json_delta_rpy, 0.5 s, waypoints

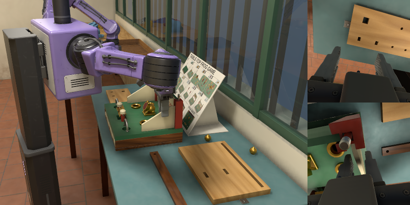R 349 -245 143, 3 -1 -100, -26 -97 0, 26. L 401 370 171, 0 0 -100, -20 -98 0, 69. Base. Camera -256 -1202 653, 47 80 -38, 86 -50 0

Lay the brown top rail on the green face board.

{"right": {"position": {"x": -1.4, "y": -9.2, "z": 41.6}, "rotation": {"roll": 0.0, "pitch": 0.3, "yaw": 2.9}}, "left": {"position": {"x": -0.1, "y": -0.1, "z": 0.0}}, "base": {"forward": -0.1, "left": 0.0, "turn_left": 0.0}}
